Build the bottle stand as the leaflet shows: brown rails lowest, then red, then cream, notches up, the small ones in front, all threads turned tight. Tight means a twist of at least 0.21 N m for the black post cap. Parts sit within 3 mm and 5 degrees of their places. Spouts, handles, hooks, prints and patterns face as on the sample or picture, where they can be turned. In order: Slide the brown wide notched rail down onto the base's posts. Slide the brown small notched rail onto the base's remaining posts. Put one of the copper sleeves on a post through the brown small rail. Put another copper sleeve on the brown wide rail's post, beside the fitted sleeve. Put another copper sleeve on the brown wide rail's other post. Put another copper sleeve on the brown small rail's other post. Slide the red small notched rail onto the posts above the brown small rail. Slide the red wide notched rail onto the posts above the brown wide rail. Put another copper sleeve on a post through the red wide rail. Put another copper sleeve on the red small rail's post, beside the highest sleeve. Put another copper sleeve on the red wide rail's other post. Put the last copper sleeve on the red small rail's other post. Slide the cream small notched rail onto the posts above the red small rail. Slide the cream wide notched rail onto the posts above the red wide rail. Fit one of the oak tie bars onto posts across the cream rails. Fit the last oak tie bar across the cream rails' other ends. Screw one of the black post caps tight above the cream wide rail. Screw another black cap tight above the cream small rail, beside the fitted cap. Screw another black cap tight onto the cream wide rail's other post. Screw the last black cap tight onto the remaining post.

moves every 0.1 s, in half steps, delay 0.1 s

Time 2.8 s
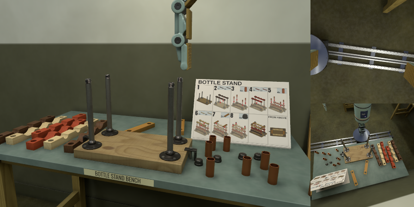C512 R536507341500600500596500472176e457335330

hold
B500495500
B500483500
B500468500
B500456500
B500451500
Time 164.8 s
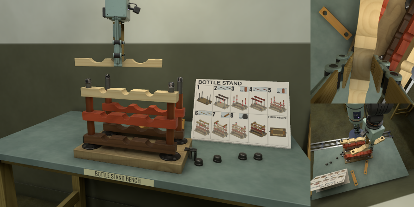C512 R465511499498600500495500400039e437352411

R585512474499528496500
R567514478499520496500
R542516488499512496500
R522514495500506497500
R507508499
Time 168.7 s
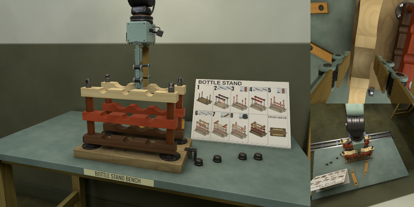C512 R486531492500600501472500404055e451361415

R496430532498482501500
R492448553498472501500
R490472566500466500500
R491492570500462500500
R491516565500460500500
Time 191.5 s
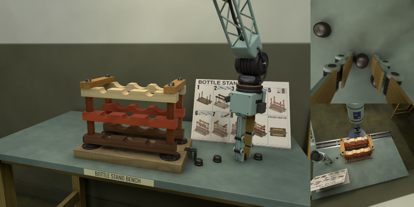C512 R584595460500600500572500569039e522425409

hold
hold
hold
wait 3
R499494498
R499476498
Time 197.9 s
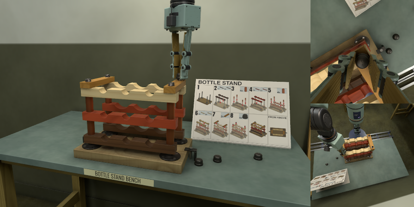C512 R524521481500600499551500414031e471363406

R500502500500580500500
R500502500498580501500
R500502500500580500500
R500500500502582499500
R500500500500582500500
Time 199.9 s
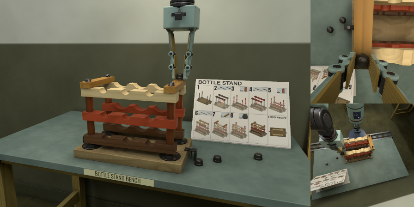C512 R524521481500600500408500539031e471363406

hold
hold
R500500500500492500500
R500500500500464500500
R500500500500434500500
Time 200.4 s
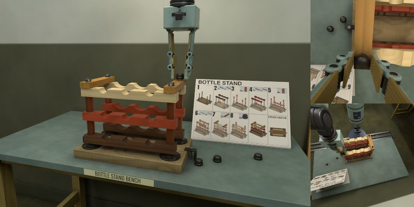C512 R524521481500600500406500533039e471363406

R500500500500420500500
R500500500500418500500
R500500500500418500500
R500500500500420500500
R500500500500420500500
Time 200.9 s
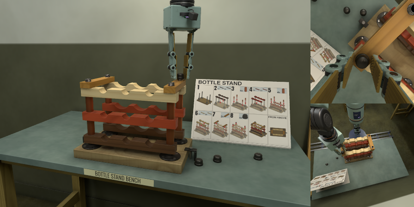C512 R524521481500600500412500453039e471363406

R500500500500418500500
R500498500500420500500
R500498500500420500500
R500500500500420500500
R500502500500420500500
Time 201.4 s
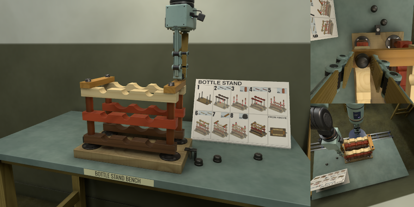C512 R524521481500600500463500407039e471363406

R500500500500420500500
R500498500500418500500
R500500500500418500500
R500500500500420500500
R500500500500420500500
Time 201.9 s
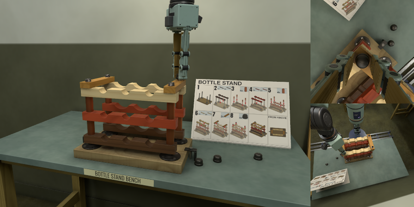C512 R524521481500600500539500408039e471362406

R500500500500420500500
R500500500500420500500
R500500500500420500500
R500498500500420500500
R500500500500420500500
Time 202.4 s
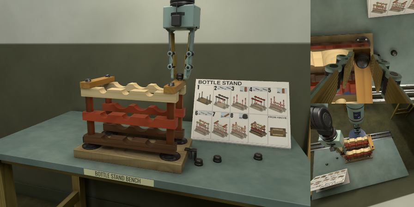C512 R524521481500600500592500461039e471363406

R500500500499418498500
R500500500499418498500
R500500500500420500500
R500500500500420500500
R500500500500420500500
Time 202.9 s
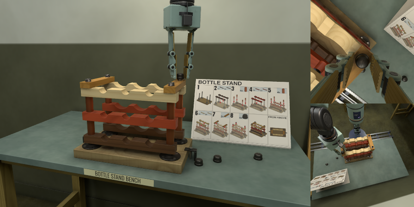C512 R524521481500600500593500536039e471363406

R500498500500420500500
R500500500500420500500
R500500500500420500500
R500500500500420500500
R500498500500418500500
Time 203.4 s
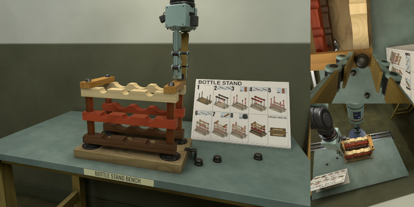C512 R524521481500600500541500591039e471363406

R500498500500418500500
R500500500500420500500
R500500500500420500500
R500500500500420500500
R500500500500420500500
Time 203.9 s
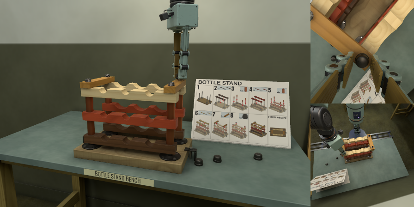C512 R524521481500600500466500594039e471362406

R500500500500432500481
R500500500500466500500
hold
R500500500500508500500
R500500500500524500500
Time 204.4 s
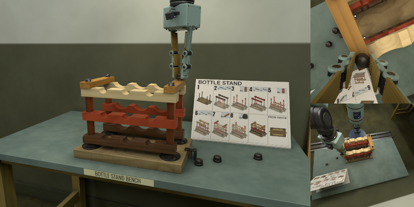C512 R524521481500600500434500575031e471362406

R500500500500552500500
R500500500500572500500
R500500500500580500500
R500500500500580500500
R500500500500580500500
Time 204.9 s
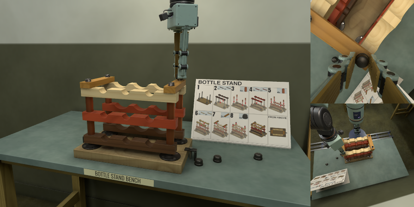C512 R524521481500600500485500599031e471362406

R500500500500580500500
R500500500500580500500
R500500500500580500500
R500500500500580500500
R500500500500580500500
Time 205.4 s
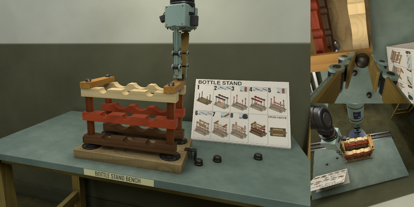C512 R524521481500600500558500581031e471362406

R500500500500578500500
R500500500500578500500
R500500500500580500500
R500500500500580500500
R500500500500580500500
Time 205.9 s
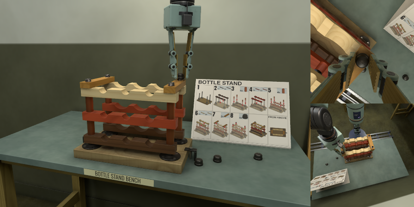C512 R524521481500600500598500519031e471363406

R500500500500580500500
R500500500500580500500
R500500500500580500500
R500500500500580500500
R500500500500580500500
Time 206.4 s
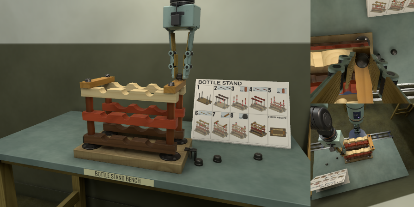C512 R524521481500600500579500439031e471363406

R500500500500580500500
R500500500500580500500
R500500500500580500500
R500500500500580500500
R500500500500580500500
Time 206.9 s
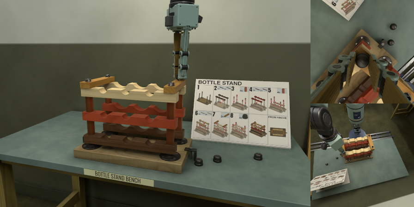C512 R524521481500600500515500401031e471363406

R500500500500580500500
R500500500500580500500
R500500500500580500500
R500500500500580500500
R500500500500580500500
